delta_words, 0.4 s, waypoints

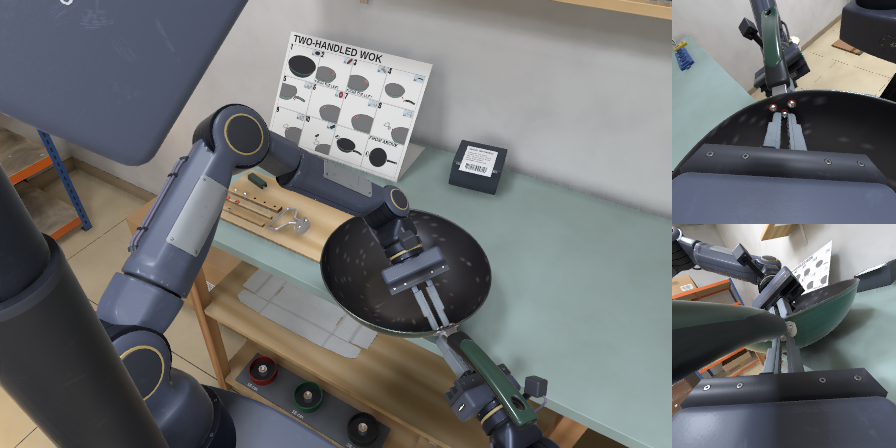R 192 691 461, -44 -7 89, 85 29 44, 7. L 182 679 495, 40 53 -75, -90 36 -24, 8. Base. Camera 746, 0 67 74, 100 0 0

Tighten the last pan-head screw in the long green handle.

R left 1 away 1 tipaway 0 close 3 L left 1 near 1 tipaway 0 open 15 B500500500
